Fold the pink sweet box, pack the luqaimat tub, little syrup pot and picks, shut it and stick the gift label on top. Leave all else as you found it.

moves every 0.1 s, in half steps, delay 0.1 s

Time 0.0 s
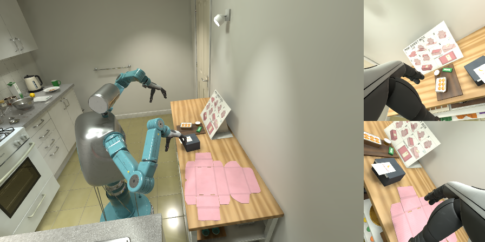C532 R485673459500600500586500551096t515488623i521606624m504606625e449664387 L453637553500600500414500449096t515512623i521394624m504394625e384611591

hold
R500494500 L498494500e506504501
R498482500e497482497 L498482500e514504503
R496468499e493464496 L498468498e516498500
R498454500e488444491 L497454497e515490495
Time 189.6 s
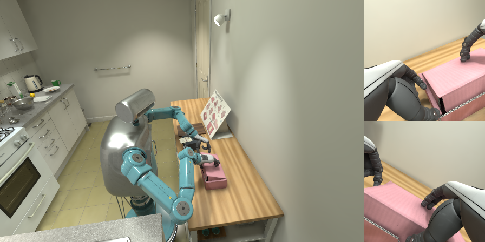C532 R533708451516595527598482506067t515505624i521585625m505590624e493687365 L530711482504589455400500492029t516484624i515422625m506457574e481677572

hold
R500512502498500510500t500504500
R487506505496498516500
R478504505496496520500i500501500 L500518498503498507500
R475508503496496518500t500500501i500502500m500495500 L501508496503496503500
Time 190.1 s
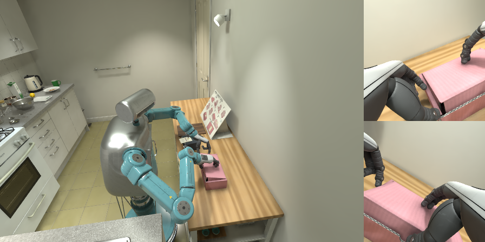C532 R532708451512596526599486507066t515507624i521585625m504592625e494687366 L530711482504589455400500492029t516484624i515423626m506457574e481677572

R482512500498496516500t500498500i500502500m500494500 L502496500502496500500t499500500
R490516500499498512500m500494500 L502486511i499495500
R494516499498500508500m500494500 L500478518i501500500
R494516501499500506500 L497476524i502503499
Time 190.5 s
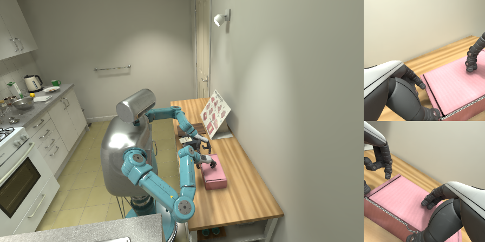C532 R528710451502597525599495509066t515507624i521586626m504590625e494687367 L530710483505590456400501490031t515484624i513419626m506457574e481677572

R496514499m499496500 L498482520i502504499
Rm499495501 L500492508i501503500
R498514500499498506500m499494501
hold
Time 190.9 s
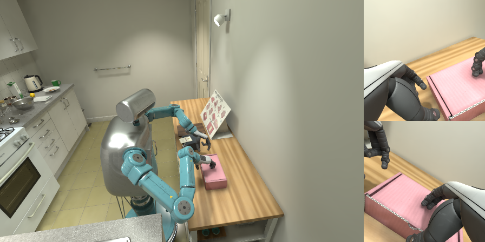C532 R527711451502597525599496509067t515506624i521587626m505590625e494687367 L530706487505590456400500490029t515484624i515422625m506457574e479674575

Rm499493501
R510494490t500506500i500495500 L501486521502498498500t500496500i500506500
R530462468497498505500t500512500i500489500m500488501 L502458554503500497500
R551438448493490503500t500512500i500489500m500488500 L501448568505500489500t500496500i500506500
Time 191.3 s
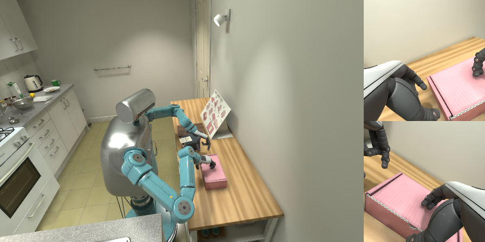C532 R527710450500597524599497510064t515507624i521586626m504586625e494686366 L530705488505590457401501490028t515483624i515424626m506457574e479673575

R564442436485478503500t500505500i500497500m500498500 L502462562510500476500t500496500i500504500
R572458426481472502500t501518497i499489498m500494498 L504480546514500466500t500496500
R577468421482470500500t500501500i500498500m500497500 L506492536514502464500t500499500i500504499e465502527
R578476419480468500500t501508499i500492499m500494499 L507500532515502462500t501493499i501509498m500500498e466508525
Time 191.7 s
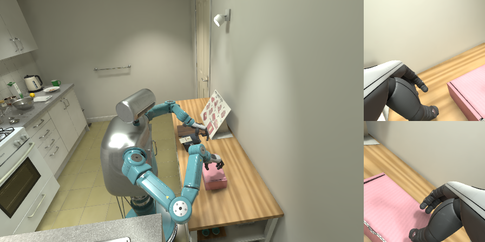C532 R539699437496599515597501524041t515520624i521575625m504578625e493676359 L531696501520591463402518490020t515478624i515430626m506457574e470670585

R578482419480468500500t500494501i500503501m500500501 L508504528513500462500t500499500i500500499m500499500
R577490421478468499500 L509510525512500464500i500497500
R575494421478468499500 L509512523514500464500i499495501m500500501
R568498427477468501500 L510516521515500462500
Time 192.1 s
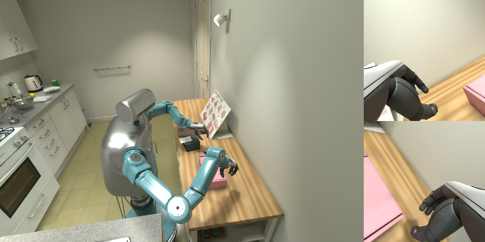C532 R556695419494600499589506545036t516522624i521573625m504574625e493671357 L534696508544585471411544494016t515475624i516432625m506456574e464673589

R559504437477466501500 L509518516515500462500
R548510451478466499500 L507520514515500462500
R534512467478466499500 L508520512515500462500e480532500
R521510480482474498500 L505522507515500462500e484532496
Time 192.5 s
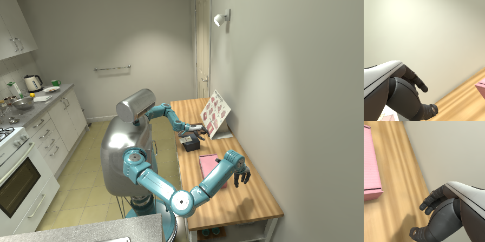C532 R569695405495598482575515564039t515520624i521574626m504575625e497668362 L537700512566573480426567500018t515477624i515430625m506457574e458681590

R508506492490486498500 L503520505513500462500
R500504498496496499500 L500516502511502470500
R500500500 L500508500506502483500
L500504500502500492500
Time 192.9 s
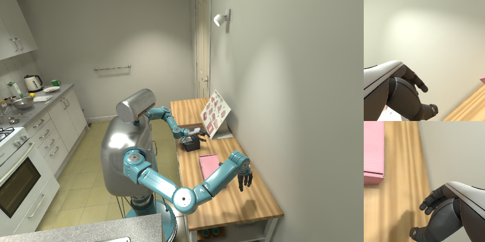C532 R572697402499596473567520571039t515520624i521574626m504575625e498667364 L538703513582555485445583508018t515477624i515430625m506457574e455687589

hold
hold
hold
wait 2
R498502500
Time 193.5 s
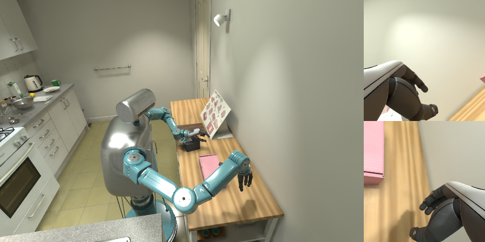C532 R572697402499596473567520571039t515520624i521574626m504575625e499667364 L538704513584552486448585509018t515477624i515430625m506457574e454688588

hold
R498500500
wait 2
B499500501
B493498505
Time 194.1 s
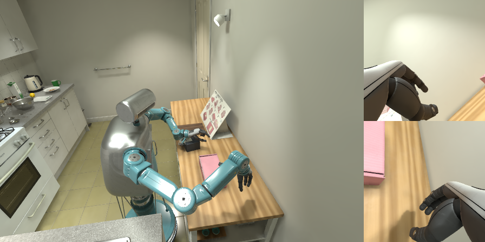C532 R571697402499596473567520571039t515520624i521574626m504575625e498667363 L538704513584552486448585508018t515477624i515430625m506457574e454688588

B481494514
B467490524
B456486532
B449484538
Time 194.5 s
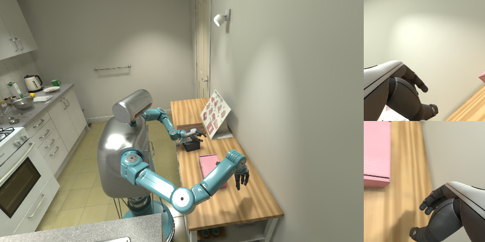C532 R567697405500596473564521574039t515520624i521574626m504575625e495667364 L529704515584553489448585506018t515477624i515430625m506457574e442688587

B445482542
B444482542
B447483540
B453485535
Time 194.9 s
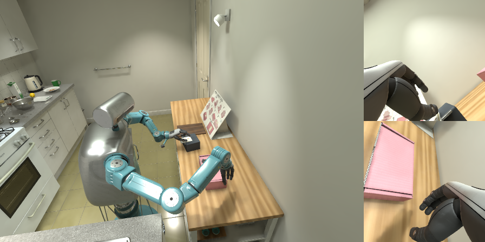C532 R550697414503596473555521581039t515520624i521574626m504575625e485667364 L499704518585552499448585500018t515477624i515430625m506457574e404688579

B463488528
B475492519
B488497509
hold
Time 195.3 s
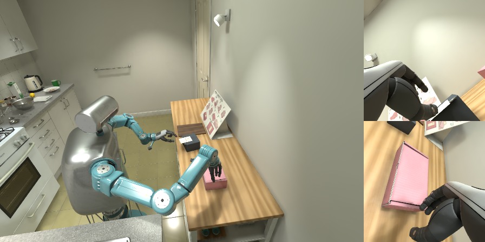C532 R537696418506596474547520586039t515520624i521574626m504575625e477667363 L477703518585552507448585495018t515477624i515430625m506457574e378688570

hold
hold
hold
hold
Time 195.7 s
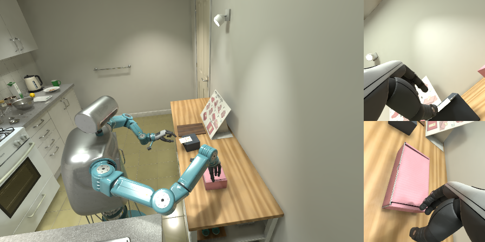C532 R538697419506596474547521586039t515520624i521574626m504575625e477667363 L477704518585552507448585495018t515477624i515430625m506457574e377688570

hold
L519530506
L539554511
L546546513
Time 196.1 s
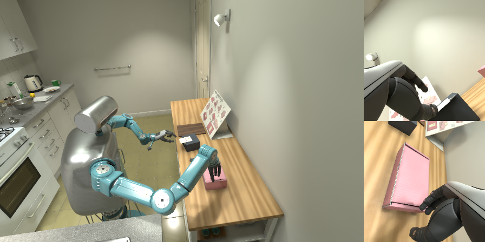C532 R537697419506596474547520586039t515520624i521574626m504575625e477667363 L478706519585552507448585495018t515477624i515430625m506457574e378689569

L545520510
L537506508
L529500509500500502500e519494498
L515498505e512492501
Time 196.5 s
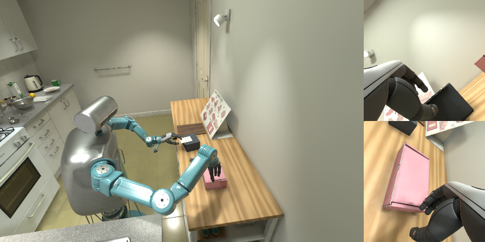C532 R537697419506596474547520586039t515520624i521574626m504575625e477667363 L487712521585552507448585495018t515477624i515430625m506457574e382693566

hold
L500500500
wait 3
Lt500494500i500505500
hold
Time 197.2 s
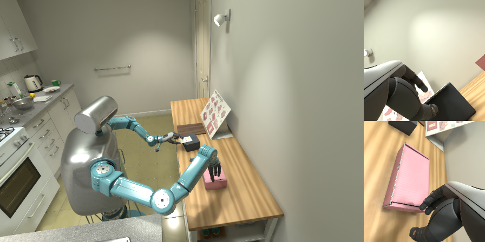C532 R537697419506596474547520586039t515520624i521574626m504575625e477667363 L490712522584553507447585495018t515477624i515430625m506457574e384692566

Li500505500
Lt500496500i500505500
Lt500496500i500505500
Lt500496500i501506500
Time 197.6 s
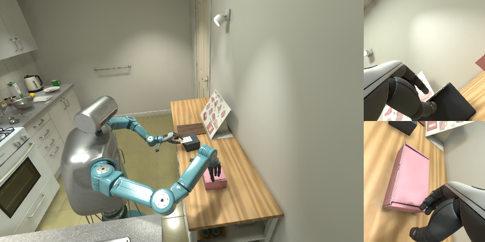C532 R537697419506596474547520586039t515520624i521574626m504575625e477667363 L490712522584553507447585495009t515471624i515435626m506457574e384692566

Lt500496500i501506500
Lt500496500i501506500
Lt500496500i501506500
Lt500496500i501506500
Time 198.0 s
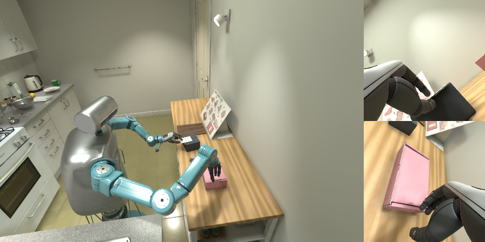C532 R537697419506596474547520586039t515520624i521574626m504575625e477667363 L490712522584553507447585495001t515466624i516443626m506457574e384692566

Lt499496500i500505500
Lt500495500i500502499
Lt500494500
Lt500497499i501505499
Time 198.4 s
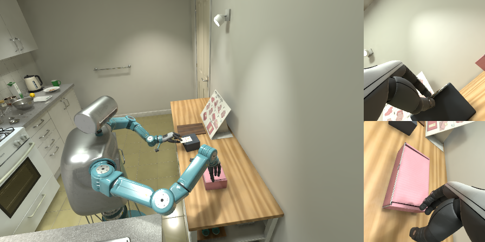C532 R537697419506596474547520586039t515520624i521574626m504575625e477667363 L489712522584553507447585495000t515463625i516446626m506457574e384692566

Lt500495498i501510498m500500498
Lt501495498i502511497m500500497
Lt500494498m500500497
Lt500492497i501507497m500500497
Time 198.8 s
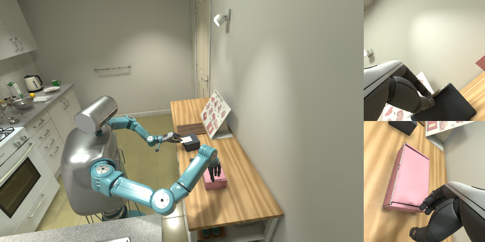C532 R537697419506596474547520586039t515520624i521574626m504575625e477667363 L489712522585553507447585495000t515462625i517448626m506457572e384692566

Lm500500497
L500504500m500500497
Lm500500497
Lm500500497
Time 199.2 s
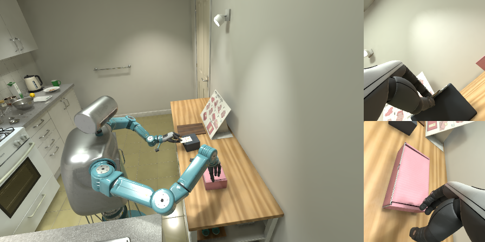C532 R537697419506596474547520586039t515520624i521574626m504575625e477667363 L490711522585553507448585495000t515462624i517449625m506457568e384692566

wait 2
Lm500499499
hold
L498498500
L494488499
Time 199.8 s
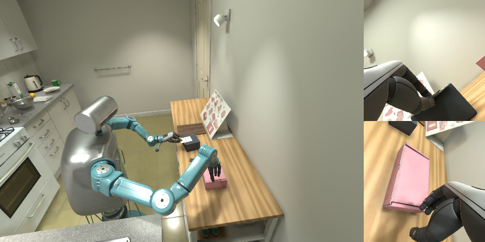C532 R537697419506596474547520586039t515520624i521574626m504575625e477667363 L490711522585553507448585495000t515462624i517449625m506456565e384692566

L484472496
L473454492
L467432491t501493498i501503499
L472414490e493458521
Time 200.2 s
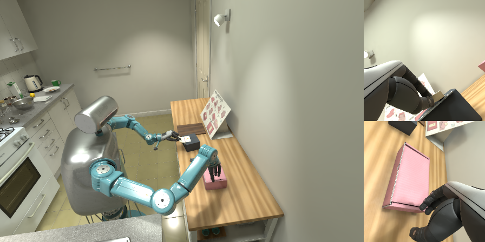C532 R537697419506596474547520586039t515520624i521574626m504575625e477667363 L487706521584553507447585495000t515462624i517451625m506456565e382690568

L479426493e498460516
L489462495
hold
hold
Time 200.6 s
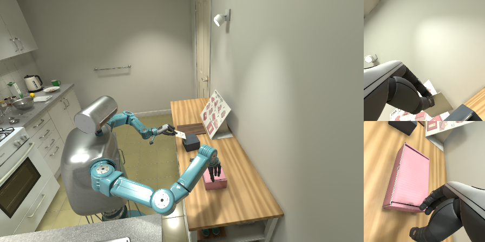C532 R537697419506596474547520586039t515520624i521574626m504575625e477667363 L482692519584553507447585495000t515462624i518451625m506456565e381683571

L502500500
hold
hold
L502500500
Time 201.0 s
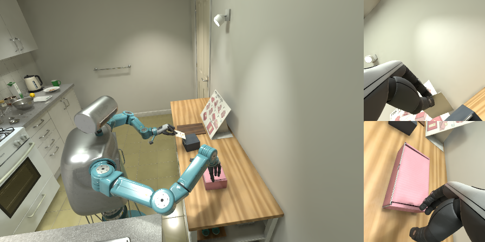C532 R537697419506596474547520586039t515520624i521574626m504575625e477667363 L482692520584553507447585495000t515462624i518451625m506456565e381683571

hold
L502498500
hold
hold
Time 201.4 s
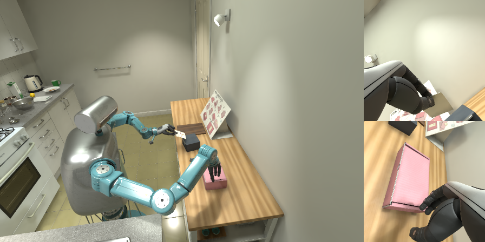C532 R537697419506596474547520586039t515520624i521574626m504575625e477667363 L483692520584553507447585495000t515462624i518451625m506456565e381683571

R519514541 L507498461495502497500t502492498i500502500
R536528576 L518498420491504494500
R531524564 L535502407489504495500e581542449
R513510525 L549504411491502496500i500505498e585534441
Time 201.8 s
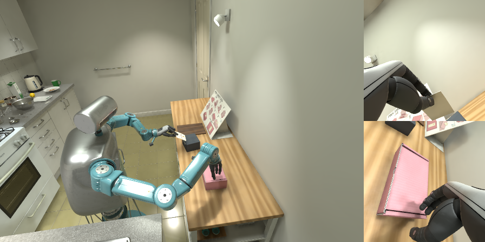C532 R541700427505596474547521586039t515520624i521574626m504575625e479667372 L484691511586551504449586493000t515460624i517449626m506456565e387687567

R502502502 L557502412493502496500e582528435
R500500500 L560506415493504496500e573526430
L565510422493504496500e568522427
L567510423493502496500e562516424
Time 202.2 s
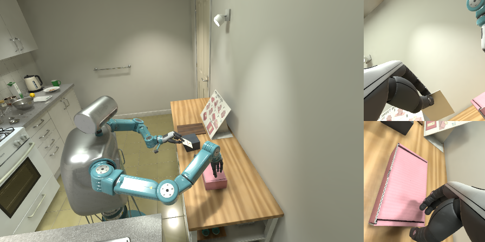C532 R543701430506596474547521586039t515520624i521574626m504575625e480667375 L496692492587549499451586488000t515460624i517448625m506456565e405694553

L567508423493502496500e559510421
L567508423495502497500e553508420
L568510425495504497500e548504416
L570510426493504496500e545500412
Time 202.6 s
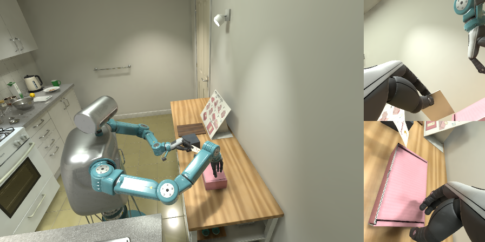C532 R543701430506596474547521586039t515520624i521574626m504575625e480668375 L510694476588547496453587485000t515460624i517448625m506456565e417696536

L568510425493502496500e541492409
L569512423493502496500e543474407
L567514423491504496500e537470400
L559512427489504495500e523478397
